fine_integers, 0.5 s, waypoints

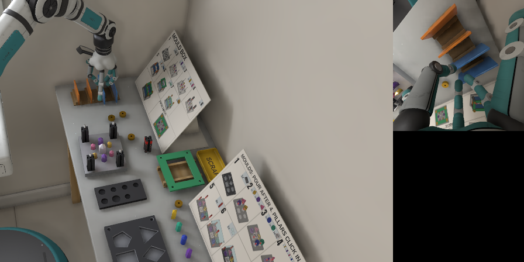R 541 410 100, -1 -1 -100, 100 -3 -1, 24, tips 0 -20 147, 113 -37 129, 12 16 147, -12 17 147, -110 -36 132. Base. Camera 204 -952 1335, 36 60 -72, 92 -36 15
54096,40985,10028,22485,21920,-212,2413,0,-1984,14679,11288,-3680,12896,1190,1622,14654,-1163,1656,14661,-11001,-3558,13189,0,0,0

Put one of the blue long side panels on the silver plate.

53974,41265,5813,22366,21994,-34,2369,0,-1997,14608,11314,-3697,12869,1156,1639,14621,-1169,1604,14607,-11399,-3655,12791,-23,-24,0
